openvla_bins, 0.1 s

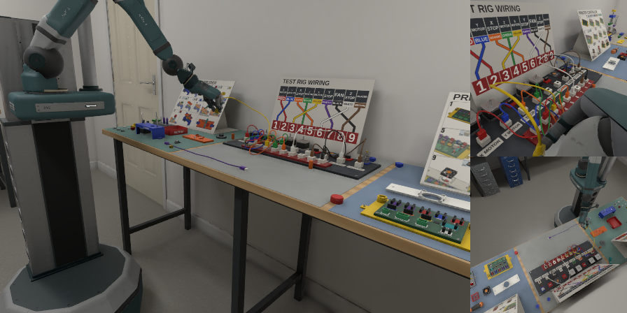R -75 -192 1160, 22 64 73, 88 19 -43, 4, tips 15 34 124, 15 60 126, 6 45 63. Base. Camera 297, 3 -96 -27

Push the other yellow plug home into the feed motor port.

134 129 125 128 129 127 0 128 128 128 128 129 129 128 128 128 128 128 128
